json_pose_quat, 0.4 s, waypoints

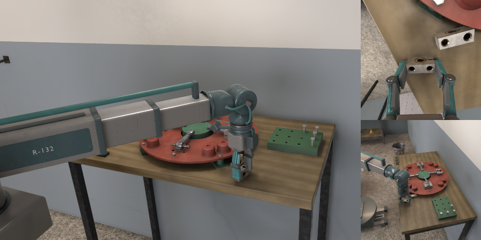R 567 -477 847, 0 0 -100, 97 -25 0, 49. Camera -374 -805 1468, 80 44 -41, 45 -89 -9
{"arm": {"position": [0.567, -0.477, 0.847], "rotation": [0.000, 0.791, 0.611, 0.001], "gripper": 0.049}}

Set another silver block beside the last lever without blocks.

{"arm": {"position": [0.567, -0.477, 0.855], "gripper": 0.038}}
